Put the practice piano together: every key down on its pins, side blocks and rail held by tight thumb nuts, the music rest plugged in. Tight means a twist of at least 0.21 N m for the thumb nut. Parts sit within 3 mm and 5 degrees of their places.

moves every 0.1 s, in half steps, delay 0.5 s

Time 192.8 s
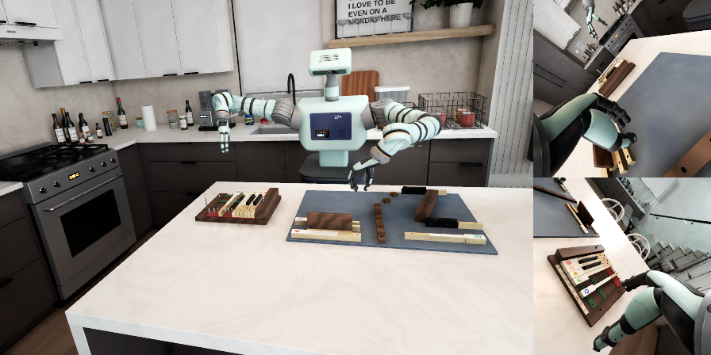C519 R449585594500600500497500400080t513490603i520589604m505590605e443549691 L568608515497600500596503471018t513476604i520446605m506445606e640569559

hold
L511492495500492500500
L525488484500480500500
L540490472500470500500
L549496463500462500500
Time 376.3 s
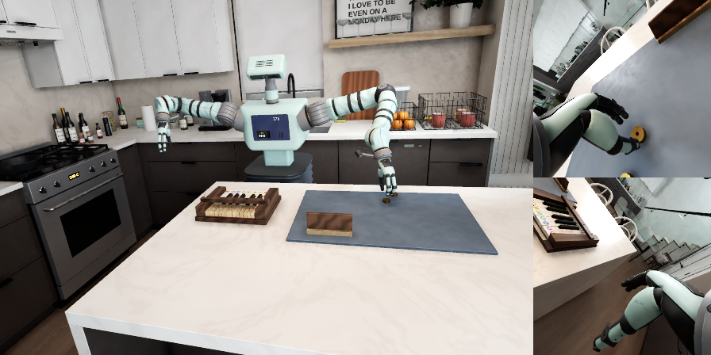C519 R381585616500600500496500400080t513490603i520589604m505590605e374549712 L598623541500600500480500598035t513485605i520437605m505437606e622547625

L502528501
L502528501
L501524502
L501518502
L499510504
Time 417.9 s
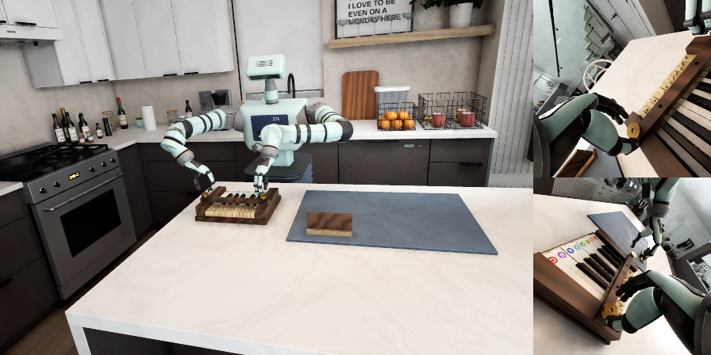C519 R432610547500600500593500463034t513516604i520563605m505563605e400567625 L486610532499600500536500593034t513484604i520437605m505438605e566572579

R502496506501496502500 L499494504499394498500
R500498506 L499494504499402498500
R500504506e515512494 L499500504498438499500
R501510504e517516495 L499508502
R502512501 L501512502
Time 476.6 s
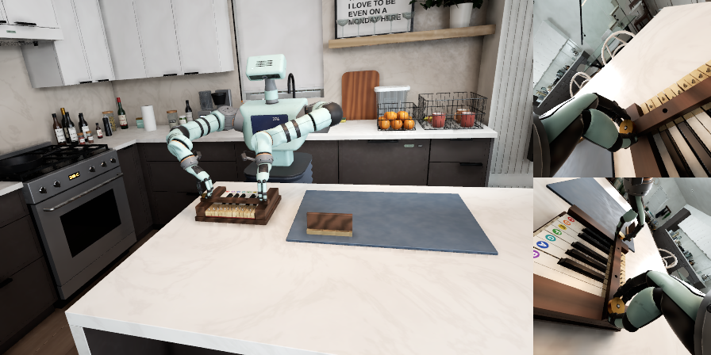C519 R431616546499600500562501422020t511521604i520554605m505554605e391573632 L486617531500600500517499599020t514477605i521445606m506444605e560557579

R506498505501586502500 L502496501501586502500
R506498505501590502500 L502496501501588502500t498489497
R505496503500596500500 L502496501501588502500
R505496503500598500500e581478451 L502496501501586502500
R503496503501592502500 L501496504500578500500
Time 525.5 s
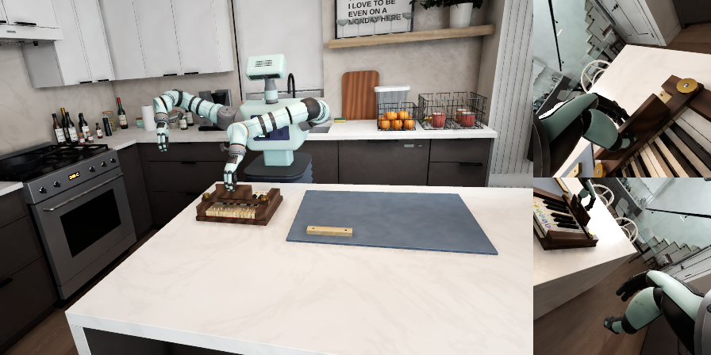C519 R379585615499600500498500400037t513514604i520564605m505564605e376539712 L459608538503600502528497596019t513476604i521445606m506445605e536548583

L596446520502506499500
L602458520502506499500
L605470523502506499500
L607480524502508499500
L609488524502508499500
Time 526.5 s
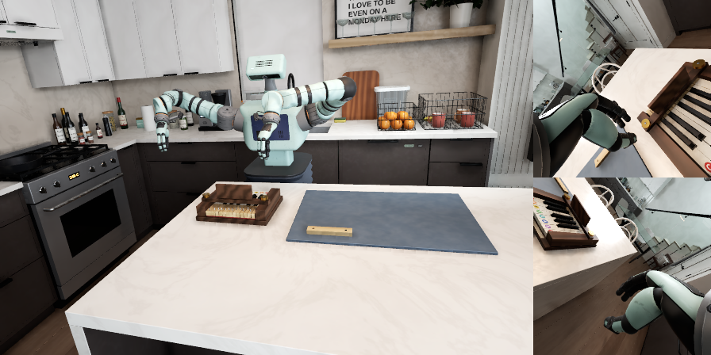C519 R380585615500600500498500400037t513514604i520564605m505564605e376540712 L497582546502600500537499593019t513476604i521445606m506445605e580534590

L609498524502508499500
L609498524502506499500
L609498522502506499500
L607498523502508499500
L598500521500506500500
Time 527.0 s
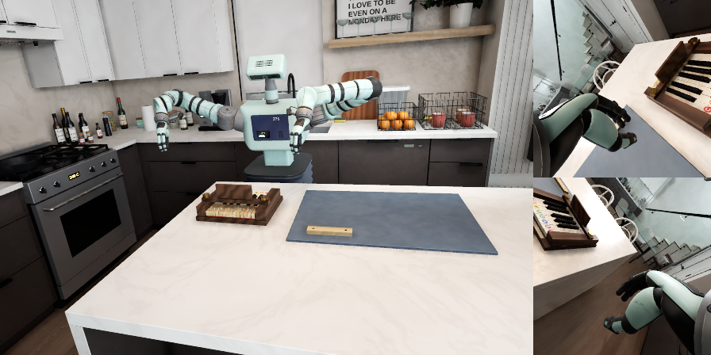C519 R380585615500600500498500400037t513514604i520564605m505564605e376540712 L526582552501600500543500590019t513476604i521445606m506445605e607538606

L585500519500504500500
L563506515502504499500
L538514510
L518510505
L505502503
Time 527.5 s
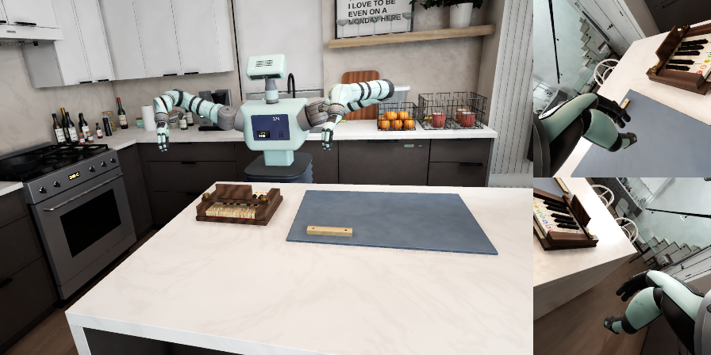C519 R380585615500600500498500400037t513514604i520564605m505564605e376540712 L555582558500600500549500587019t513476604i521445606m506445605e622542630

hold
hold
hold
hold
hold
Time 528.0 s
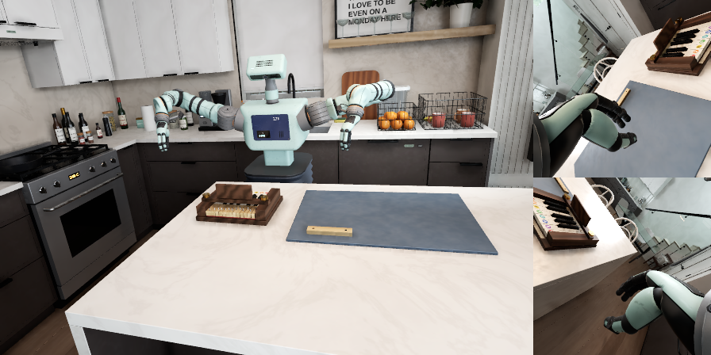C519 R380585615500600500498500400037t513514604i520564605m505564605e376540712 L567584560500600501551500586019t513476604i521445606m506445605e625543637

hold
L499498502
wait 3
B500502500
B500507500
B500515500
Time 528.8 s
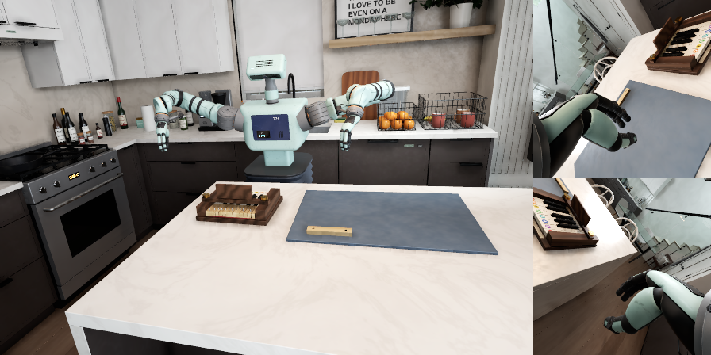C519 R380585615500600500498500400037t513514604i520564605m505564605e376540712 L567585561500600501551499586019t513476604i521445606m506445605e625543637

B500524500
B500531499
B500539499
B500545500
B500551500
B500557499
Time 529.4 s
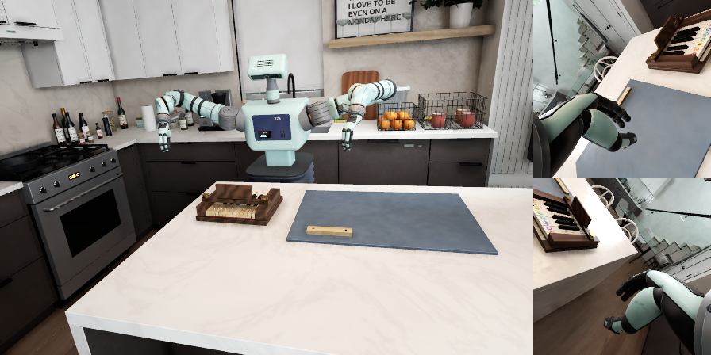C519 R384585614500600500498500400037t513514604i520564605m505564605e382540710 L571584559501600501551499586019t513476604i521445606m506445605e631543636

B500562499
B500565499
B500567499
B500569499
B499571499
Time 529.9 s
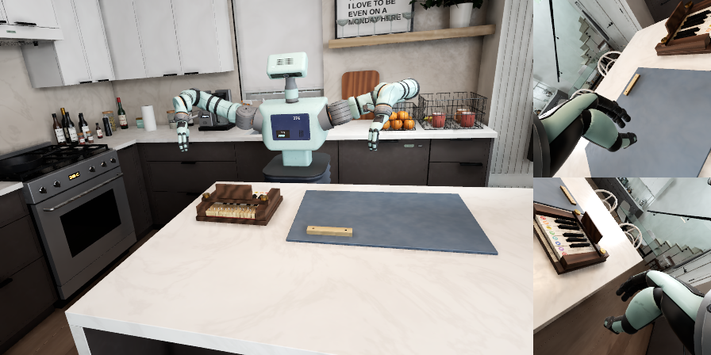C519 R410585606500600500498500400037t513514604i520564605m505564605e407540703 L596584551500600501551499586019t513476604i521445606m506445605e656543628

B499570499
B500569499
L501496502 B500567499
B500564499
B500559499
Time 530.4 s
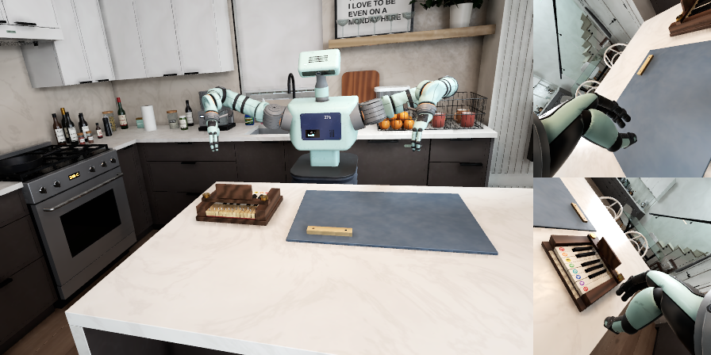C519 R446585596500600500497500400037t513514604i520564605m505564605e443540693 L632585540500600501552499586019t513476604i521445606m506445605e691543617

B500554499
B500549500
B500543500
B500536499
B500529499
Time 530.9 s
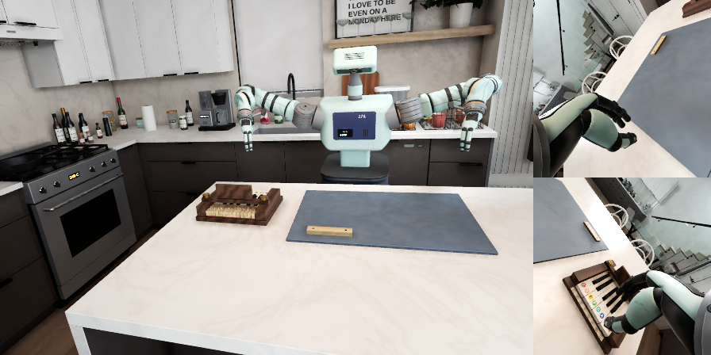C519 R480584586499600500497500400037t513514604i520564605m505564605e477540683 L667585529500600501552499585019t513476604i521445606m506445605e725543605

B500520500
B500512500
hold
hold
hold
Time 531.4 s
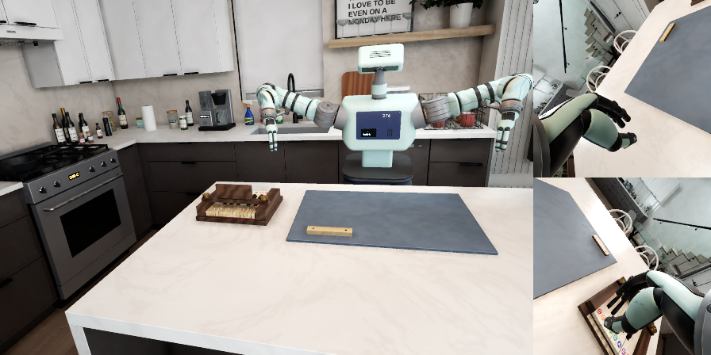C519 R501584579499600500497500400037t513514604i520564605m505564605e498540676 L688585522500600501552499585019t513476604i521445606m506445605e746543599

hold
hold
hold
Lt505498500i500495500m500498500
Lt525487497i501482500m500486503
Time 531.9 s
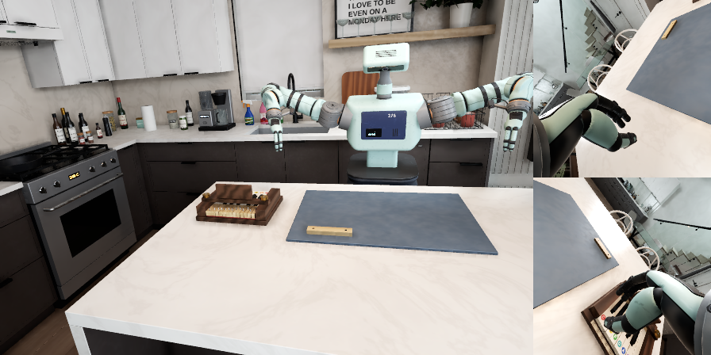C519 R503585579500600500497500400037t513514604i520564605m505564605e501540675 L689584522500600501552499585019t513476604i521445606m506445605e749543598

Lt540471486i502453490m500465503
Lt538457472i502445480m499443491
Lt516451463i500458480m498440477
Lt494459467
Lt491477482i500492493m498489493
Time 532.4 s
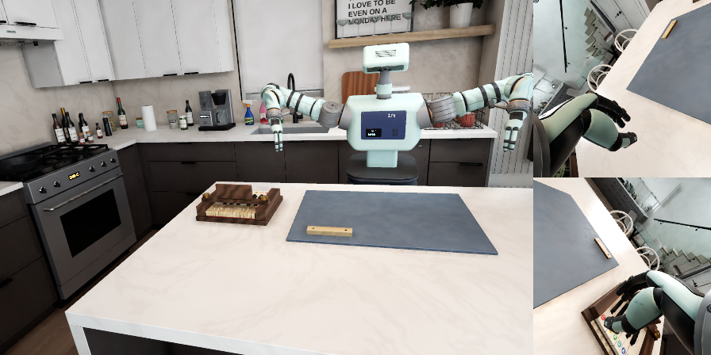C519 R504584579500600500497500400037t513514604i520564605m505564605e501540675 L690585522500600501552499585021t520474605i521439606m506442606e749543598

Lt496493494i499500500m499500500
Lt498506505i494519515m499519512
Lt493519511i492548523m500561510
Lt483531510i494567517m501582482
Lt474539500i498556507m502565464
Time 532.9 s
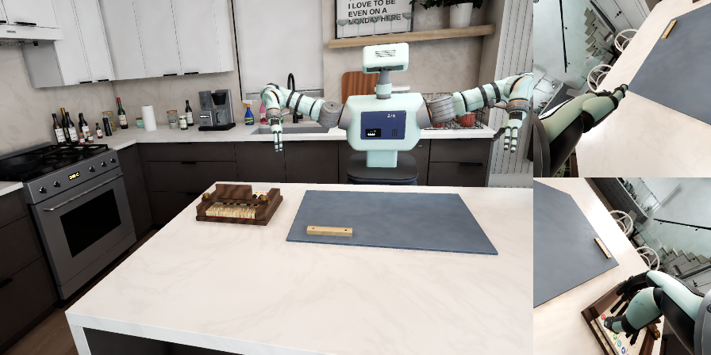C519 R503585579500600500497500400037t513514604i520564605m505564605e501540675 L690585522500600501552499585024t551416564i522384586m504374589e749543598

Lt476532494i500532498m502531464
Lt485519495i500511498
Lt493508497i500504499m500502494
Lt497502498i500504499m500500495
Rt505503501i500504501m500501501 Li500503499
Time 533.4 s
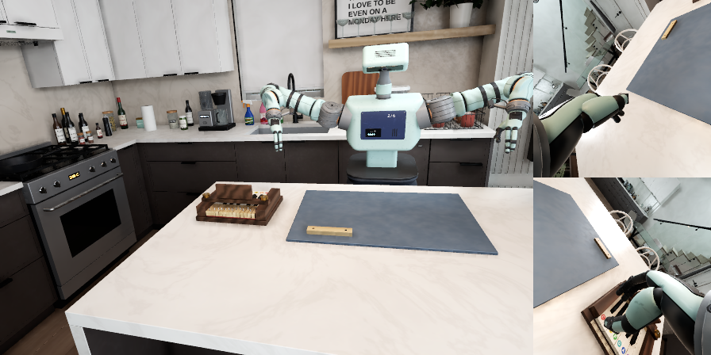C519 R503585579500600500497500400037t513514604i520564605m505564605e501540675 L690585522500600501552499585000t535441574i514444608m504457583e749543598

Rt526515498i501518499m500512503 Lt499501499i500503499m500500498
Rt542534487i502538491m500531502 Lt499501499
Rt540550472i502545482m499554487 Lt499501499
Rt517556462i501534483m498548482
Rt493547466i500521484m498529484 Lt499500500
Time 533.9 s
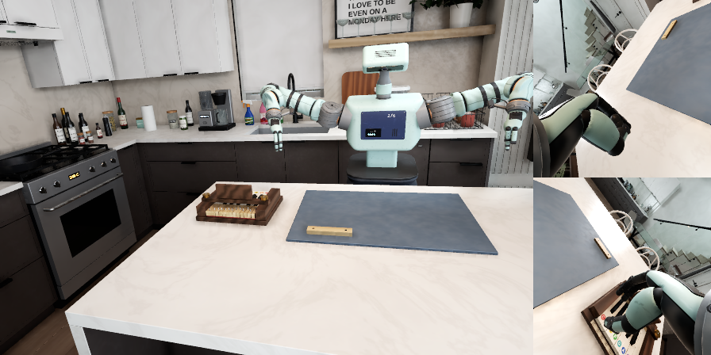C519 R503585579500600500497500400037t513514605i520565605m505564605e501540675 L690584522500600501552499585000t520461569i514458605m505463563e749543598

Rt489526481i500507494 Lt499500500
Rt495508494i498499501m500504496
Rt496494505i494479516m499482511
Rt492481511i492451523m500442512
Rt482469510i494434516m501418485
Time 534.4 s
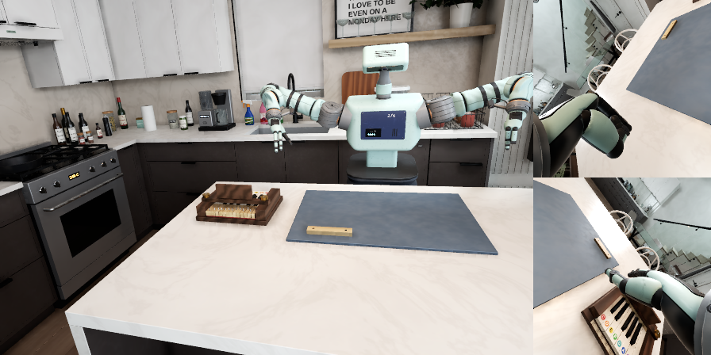C519 R503585579500600500497500400030t558575570i522615588m504621593e501540675 L690585522500600501552499585000t519463568i515460604m505463563e749543598

Rt473462500i497446506m502433462
Rt476468494m502468460
Rt485481494
Rt492490499i500496499
Rt496497499m500499498
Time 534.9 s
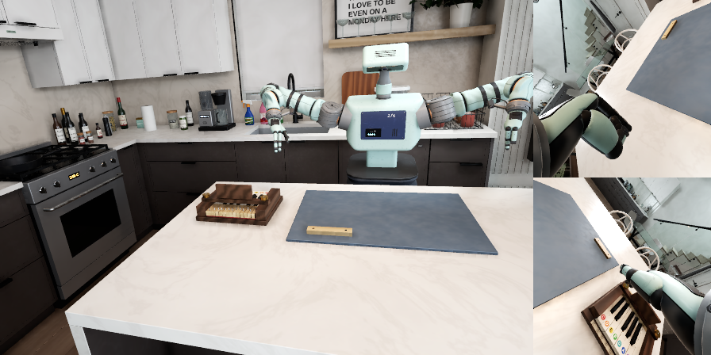C519 R503585579500600500497500400000t543570574i514575608m503569603e501540675 L690585522500600501552499585000t518463568i515460604m505463563e749543598

R506492498499502498500t498499499i500497499 L497492503499498503500
R512484492497504497500t499499499m500500499 L489484504499494504500
R523492478494510494500t499499499 L474494504499486509500
R536514466490514488500 L458518505497478516500
R542540460488516487500 L452546507496476520500
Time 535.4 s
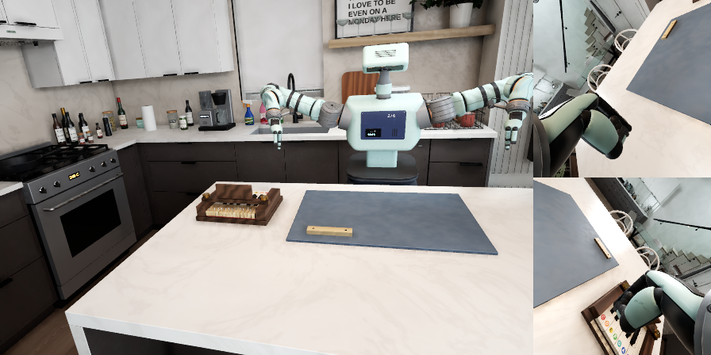C519 R503585579500600500497500400000t519538569i514542605m505537563e501540675 L690584522500600501552499585000t518463568i515460604m505463563e749543598

R541562462490516486500 L456568505497478518500
R536576468490514486500 L464580507498482515500
R528586475493512490500 L473586506500488513500
R522592483494508494500 L481590506499490509500
R515592489496506495500 L487590504498492507500
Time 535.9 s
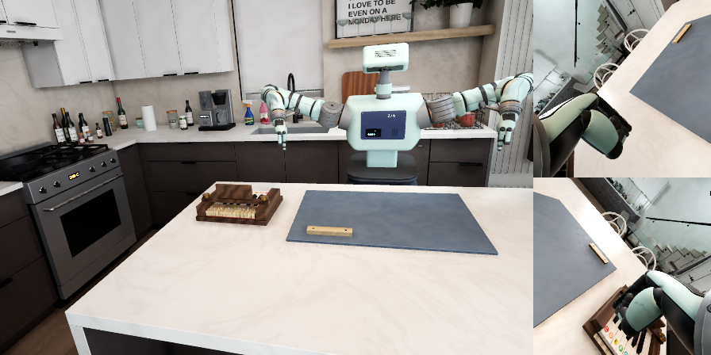C519 R511588571507600493486494401000t518537568i514541605m505537562e499542670 L681588522489599498539506592000t518463568i515461604m505463563e748543596

R511586495497504497500 L491582505499496504500
R508578498497502499500 L495572504
R504560501 L499556503
R501542502 L501540502
R501524502 L503522501500498500500
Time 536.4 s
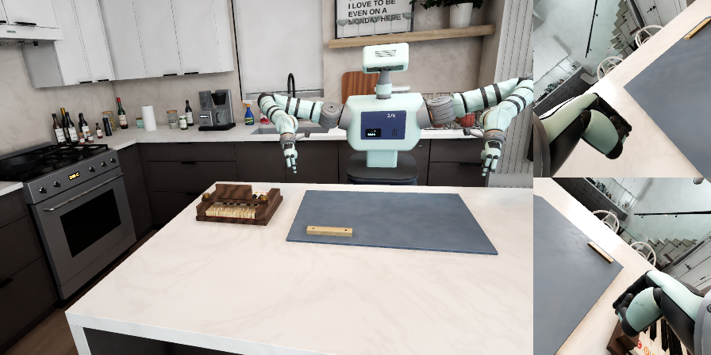C519 R518611564515598487476490403000t518537568i514541605m505537562e494551660 L673612523480598495526510596000t518463568i515461604m505463563e746546587

hold
L501498502
hold
L501498502
hold
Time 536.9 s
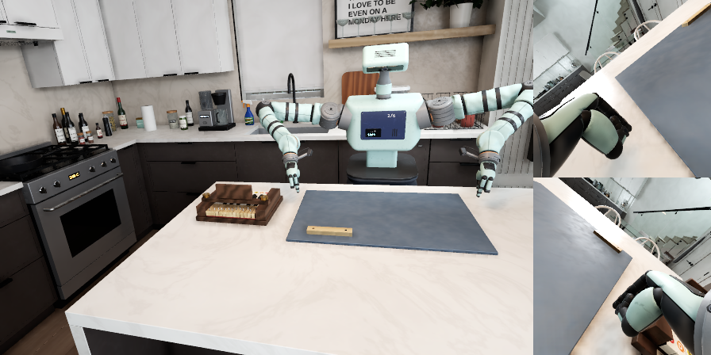C519 R519627563515598485475490404000t518537568i514541605m505537562e492558656 L673627523479598495525510596000t518463568i515461604m505463563e744550580

hold
R499500504 L499500503
R497514509499502498500 L491512505498502501500
R494528514 L483526505
R497530511 L485532505e484514469
R503526503 L489528505e488512476
R508518500 L491516505
R512508498 L489508505
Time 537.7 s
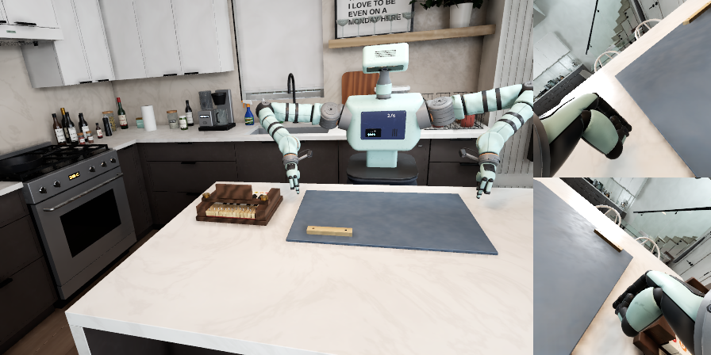C519 R519627564515598485475490404000t518537568i514541605m505537562e492559657 L672628523479598495525510596000t518463568i515461604m505463563e744551579

R516500499 L487500506
R516498499 L487498506
R516496497 L485498507
R516496497 L485498507
R518498497500500500500 L485498505
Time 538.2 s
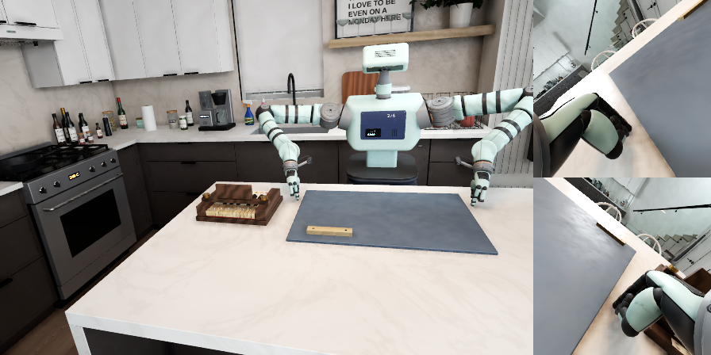C519 R519635565516598485474490404000t518537568i514541605m505537562e491563655 L668635524479598495526511596000t518463568i515461604m505463563e741555574

R522496495e498504488 L483498507
R522496495i500499500e500502485 L483498507
R522498495 L483498505i500499500
hold
Ri501497499 Li500499500
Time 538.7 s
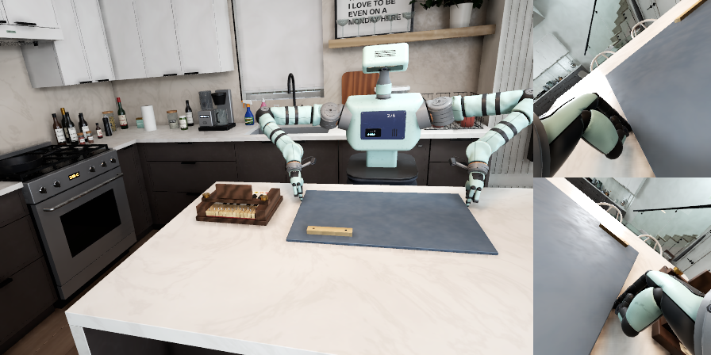C519 R522635564515598485474490404000t518537568i514541605m505537562e491565654 L665635525479598494526511596000t518463568i515461604m505463563e740556571

R521498493 L483498505i500498501
R519498488i501497499 L480496498
R516496478 L477496488
R514496471i500499500 L475498479501504504500i500499500
R512496465 L473498473
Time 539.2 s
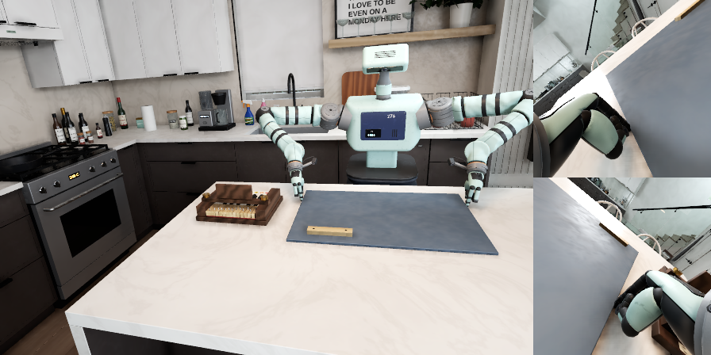C519 R522635564514598486473490404000t518537568i514541605m505537562e491564653 L665635525480598494525511596000t518463568i515460604m505463563e740557571

R510496459 L470498465i500501500
R509496453497500497500 L469498459i500499500
R506498446 L467498454501504504500e468504464
R504498440 L464498446i500499500
R503498436499498496500 L463498440i500497501
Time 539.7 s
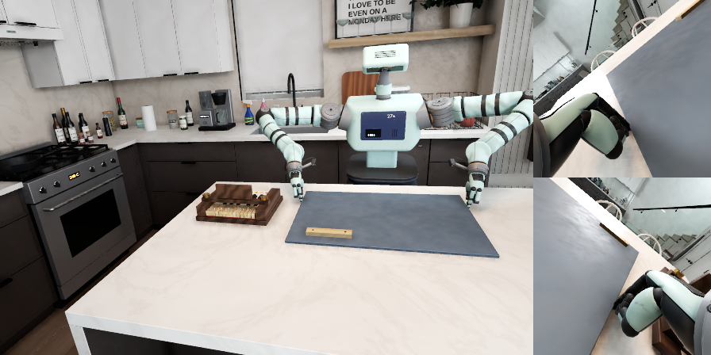C519 R521635560514598486473490404000t518537568i515539604m505537562e491566649 L664635521480598494525511596000t518463568i514459605m505463563e738557568

R503498434499500496500 L463498440i500497501
R502496432 L460498439499504504500i500497501
R502496432 L462498438i500498501
R502498432 L463498440
R502498432 L463498440i500499500e447500464
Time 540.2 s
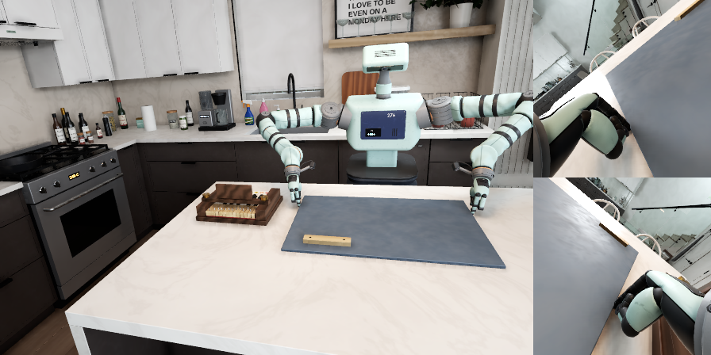C519 R518635547514598486472490404000t518537568i514540605m505537562e492570639 L660635507480598495526510596000t518463568i514459605m505463563e731558561

R503496434497500497500 L463498440499504503500i501502499
R503496436i500501500 L463498442i501502499
R504496440i500501500 L463498449501504504500i501504499
R507496448 L465498454
R509496455497500499500i500499500 L467498462
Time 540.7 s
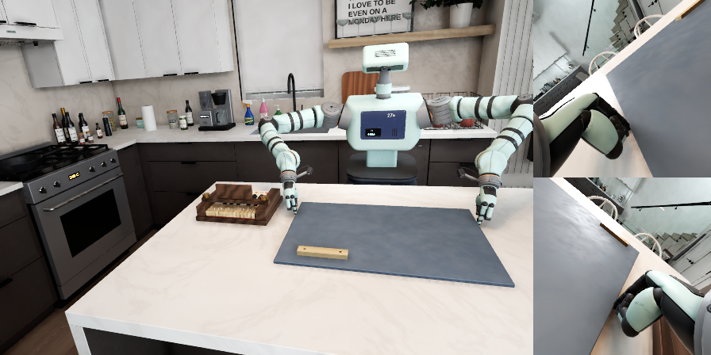C519 R513635531514598486472490405000t518537568i515538604m505537562e496574627 L655635489480598495527510596000t518463568i514457605m505463563e720558552

R511498461i500498500 L472496469
R513498469i501498499 L474496477i500498501
R515498474i501500500 L476496482i500497501
Ri500501500 L477496493
hold
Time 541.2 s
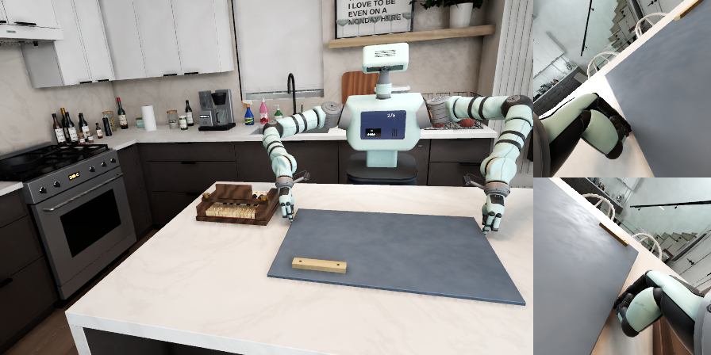C519 R508635517514598486471490405000t518537568i514541605m505537562e501576616 L650635474480598496528509595000t518463568i515463604m505463563e707558545

R519496494
hold
Li500497501 B500501500
B500510500
R521496493i500503501 Li500497501 B500525500
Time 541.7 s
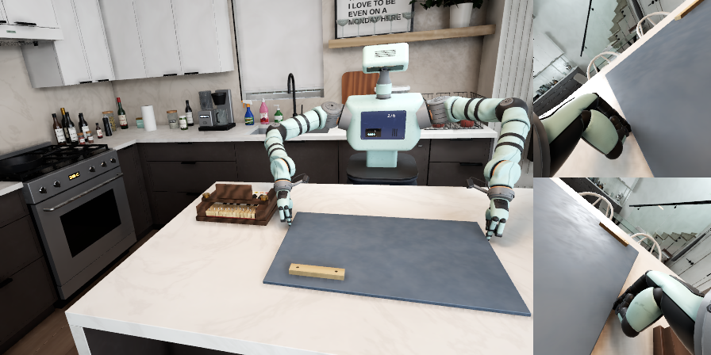C519 R507635511513598486470490405000t518537568i515538604m505537562e503577612 L648635468480598496529509595000t518463568i515462604m505463563e703559544

L492498502499502504500i500498501 B500538500
B500543501
Ri500503501 B499539501
Ri500503501 Li501502499 B499527501
Li501504499
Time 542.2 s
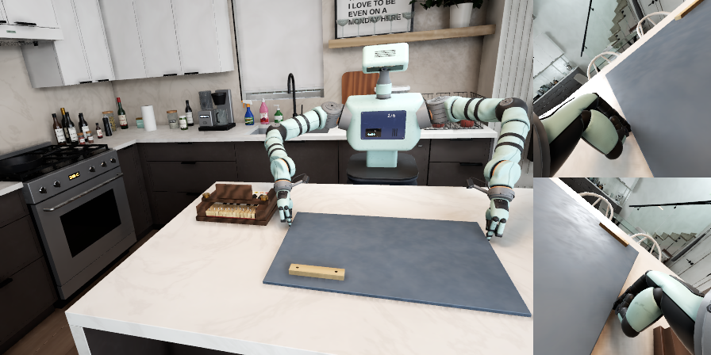C519 R508635511514598485470490405000t518536568i515538604m505537562e507577611 L649635468481598496529510595000t518463568i514458605m505463563e708560542

Ri501500500 Li501505499
Ri501498499 Li501507498
Ri501497499
Li502507498
Ri501497499 Li502508498
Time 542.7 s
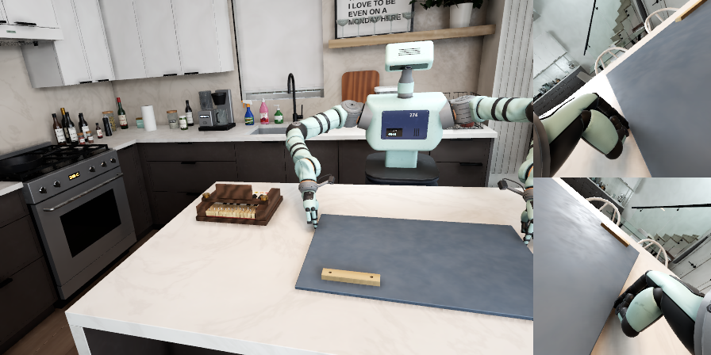C519 R530635504512598486470490405000t518537568i514543606m505537562e523578606 L671635461479598495528511595000t518463568i513453606m505463563e724559538

hold
Ri501496499 Li502508497
Li502510497
hold
R518498499 L488498510i502509497
